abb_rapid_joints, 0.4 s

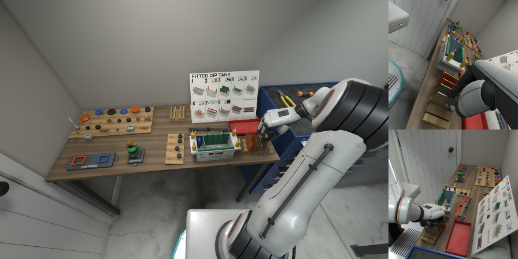R joints 39 28 94 4 99 -162, 506 -210 92, 0 6 -100, 17 98 6, 0, tips 21 56 177, 23 75 178, 9 62 105, -14 58 93, -30 56 84. Torso joints 496. Base. Camera 20 155 710, 66 0 -75, 1 -100 0
MoveAbsJ [39.0,28.0,94.0,4.2,98.8,-161.8], vmax, fine, tool0;
g_MoveTo 0.0;
Set_thumb [21.3,55.7,176.9];
Set_index [23.4,75.0,178.0];
Set_middle [8.6,61.6,105.0];
Set_ring [-13.9,57.6,93.1];
Set_little [-30.3,55.8,83.7];
Set_torso [495.8];
Set_base [0.0,0.0,0.0];

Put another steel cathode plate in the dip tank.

MoveAbsJ [39.0,26.0,92.5,2.2,102.8,-161.7], vmax, fine, tool0;
Set_thumb [25.3,87.7,162.9];
Set_index [29.4,46.0,164.0];
Set_middle [8.7,60.9,96.2];
Set_ring [-13.8,57.5,86.0];
Set_little [-29.3,56.8,78.2];
Set_base [-0.1,-0.1,0.0];
